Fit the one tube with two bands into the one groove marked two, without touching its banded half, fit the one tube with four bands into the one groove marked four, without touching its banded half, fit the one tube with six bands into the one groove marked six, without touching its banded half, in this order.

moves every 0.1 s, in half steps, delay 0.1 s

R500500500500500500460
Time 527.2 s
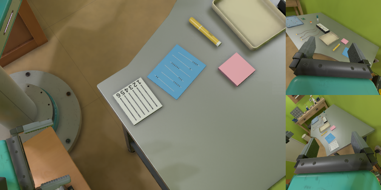C569 R463658283592517536530529409094 L494659418597513481480504402094

R503504505500500502460
R510510514502500508460
R519520528504500516460
R531530542504500524460
R537540550505500530460
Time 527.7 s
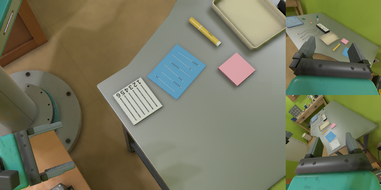C569 R466661288590524536528533410061 L494659418597513481480504402094

R540542554504500532465
R541542556502502532500
R541542556502504531500
R539544556501506529500
R541544556499508529500
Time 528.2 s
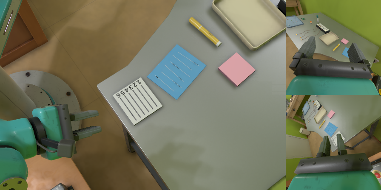C569 R479674304580549535513542410022 L494659418597513481480504402094

R540542554497510528500
R542540553494510526500
R541542556492512527500
R541542556492512525500
R540542554491514523500
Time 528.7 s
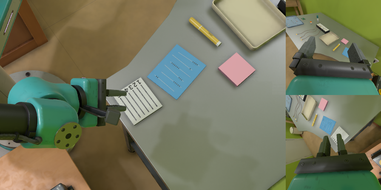C569 R490685319568569524493539408022 L494659418597513481480504402094

R542540551491516521500
R542538553488520517500
R544538551487520516500
R544540551487522514500
R541542547485524514500
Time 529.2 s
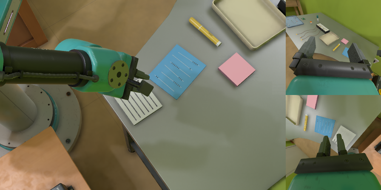C569 R500695332558581508474528408022 L494659418597513481480504402094

R541544549484524512500
R542548543484526510500
R541554539484528508500
R537558534484532508500
R530558521485530506500
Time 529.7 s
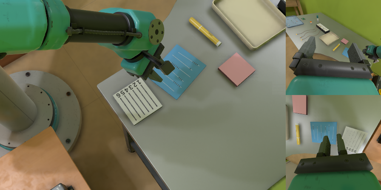C569 R511709344548586482449511415022 L494659418597513481480504402094

R523556509487528505500
R516546498489524505500
R509530496492516502500
R503516495496508501500
R501508498498504500500
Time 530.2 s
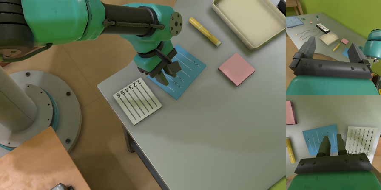C569 R516720345539585464432501427022 L494659418597513481480504402094

hold
hold
R500500500
R507504494
R516510490
R521524486498500500500
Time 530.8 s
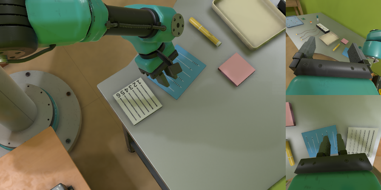C569 R517722344538585463431500428022 L494659418597513481480504402094

R520534489
R513532493498502500500
R503522497
R500512498
R500506498
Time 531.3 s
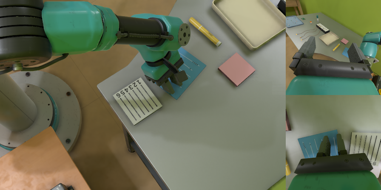C569 R520729342538584462430499428022 L494659418597513481480504402094

R500502500
hold
hold
R500500500500500500487
R500504502500498500500
R500508502500496500500
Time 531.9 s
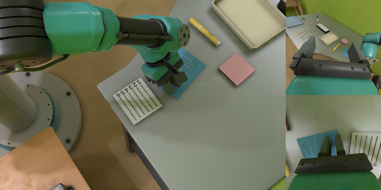C569 R520729342538584462430499428012 L494659418597513481480504402094

R499510502
R500508500
R500506500
R500504500
R500504500
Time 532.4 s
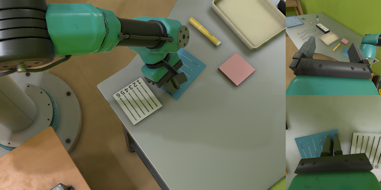C569 R520731342538584463432499427007 L494659418597513481480504402094

R500504500
R500500500
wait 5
R500500500500500500493
hold
hold
R500494500
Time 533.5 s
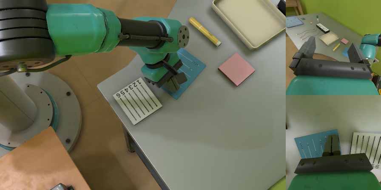C569 R520731342538584463432499427000 L494659418597513481480504402094

R500488500
R500482500
R500478500
R500482500
hold
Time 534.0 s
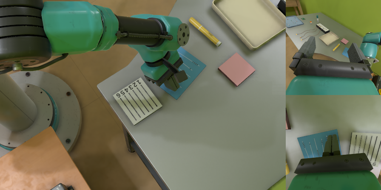C569 R520728342538584463432499427000 L494659418597513481480504402094

hold
R486492485500506500500
R467484469500514500500
R444484450500522502500
R431496441500526502500
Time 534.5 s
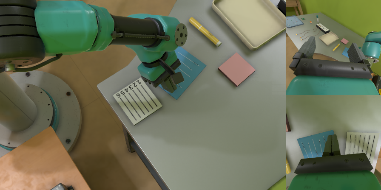C569 R517725339537584461428499430000 L494659418597513480480504402094

R447510452500522500500
R471524474500516500500
R489522490
R497512497
R500504500500502500500
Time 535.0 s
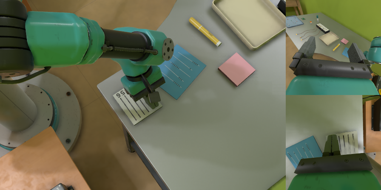C569 R506728329529585456418499443000 L494659418597513481480504402094

R500502500
hold
hold
R498502500
R496506501
R496508501500498500500
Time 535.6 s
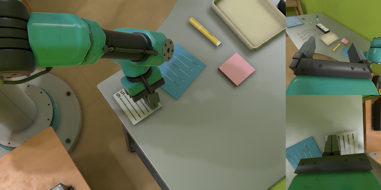C569 R506729329529585456417499444000 L494659418597513481480504402094

R498506500
R500506500
R500506500
R500504500
R500500500
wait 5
R500500500500500500510
R500500500500500500508
hold
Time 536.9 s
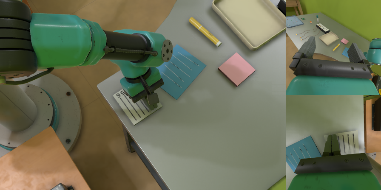C569 R505730329529585456418499443000 L494659418597513481480504402094

hold
hold
hold
hold
hold
R500488502500498500516
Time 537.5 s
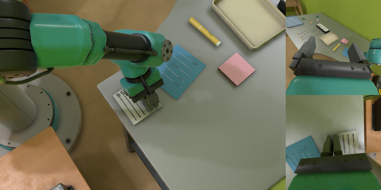C569 R505730329529585456418499443006 L494659418597513481480504402094

R504474507500496500500
R519464526498492499500
R537466548498488499500
R550478566500484498500
R555492573500484498500
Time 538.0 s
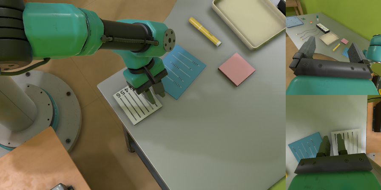C569 R509724335532584457421499439022 L494659418597513481480504402094

R558500576498484499500
R559500578498484499500
R557500578500484498500
R556502577500484498500
R547512564500486498500
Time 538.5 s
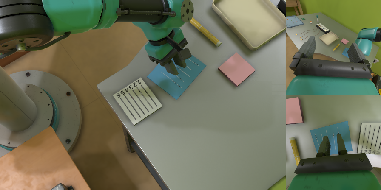C569 R524723356539583461431499428022 L494659418597513481480504402094

R537524548500488498500
R523526527500490498500
R509524512
R502516501
R500506500500498500500
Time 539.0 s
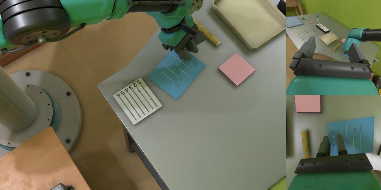C569 R533728367543583464438498421022 L494659418597513481480504402094

R500502500
hold
hold
hold
R500502500502500500487
R498506500504500499500
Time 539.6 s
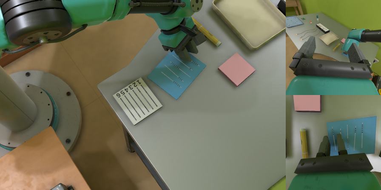C569 R533729367544583465439499421022 L494659418597513481480504402094

R498508500
R500508500
R500508500
R500506500
R500504500
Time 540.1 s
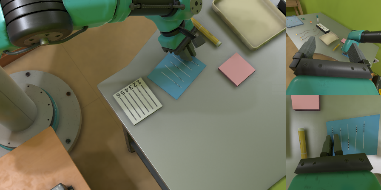C569 R533731367544583466439500421009 L494659418597513481480504402094

hold
R500504500
hold
R500500500
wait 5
R500500500500500500492
hold
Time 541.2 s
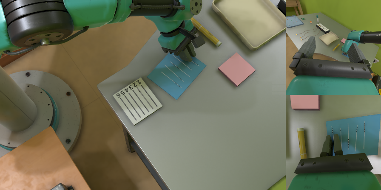C569 R533731367544583466439500421009 L494659418597513481480504402094

hold
hold
hold
R500496500
R500490500
R500484500
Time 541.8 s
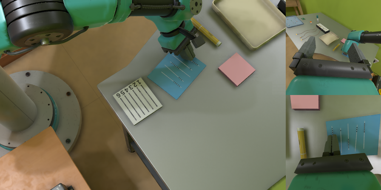C569 R533731367544583466439500421000 L494659418597513481480504402094

R500478500
R500480500
hold
hold
R498500499
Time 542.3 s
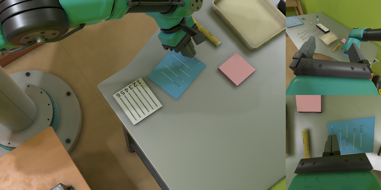C569 R533727367544583466439500421000 L494659418597513481480504402094

R489496490500502500500
R479494481500504500500
R462490464500508500500
R444488448500512500500
R435488438500516500500
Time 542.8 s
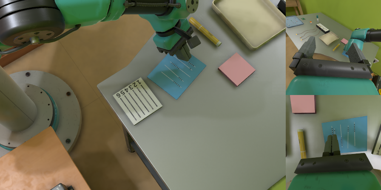C569 R526725361543583464435500424000 L494659418597513480480504402094

R430494435500516500500
R430498435500516500500
R430498435500516502500
R430498435499516502500
R430502435498516500500
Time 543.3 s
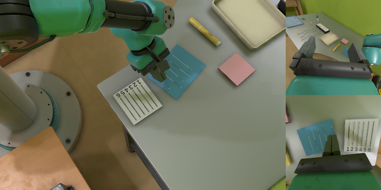C569 R508724344537583459425501434000 L494659418597513480480504402094

R436510444498514500500
R452518456500512502500
R473522474500510502500
R489522488
R495516497498502500500
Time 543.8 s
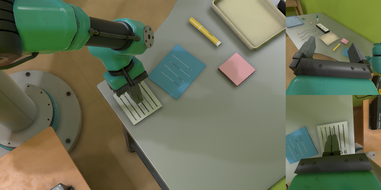C569 R495727332533583455419500442000 L494659418597513480480504402094

R500508498
R500504500
hold
hold
hold
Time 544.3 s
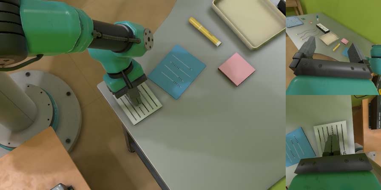C569 R495729332532583454418500442000 L494659418597513481480504402094

R500502500
R500504502500502500500
R500504502
R500504500
R500504500
R500504500
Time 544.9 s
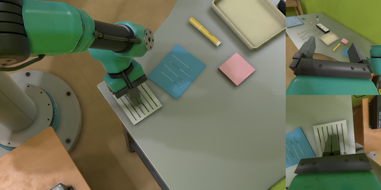C569 R495730332532583454418500443000 L494659418597513481480504402094

R500500500
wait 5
R500500500500500502510
R500500500500500502508
R500500500500500500500
hold
hold
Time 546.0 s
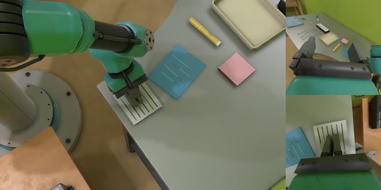C569 R495730332531583454418499443007 L494659418597513481480504402094

hold
R502486501500498500516
R509470504500496500500
R536464520500492500500
R565468537500488500500
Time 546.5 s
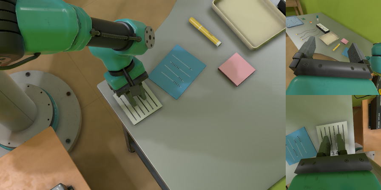C569 R498725334533583455420499441023 L494659418597513481480504402094

R586480548502484500500
R594492553502484500500
R596500554500484500500
R596502552500484498500
R586512546501486498500
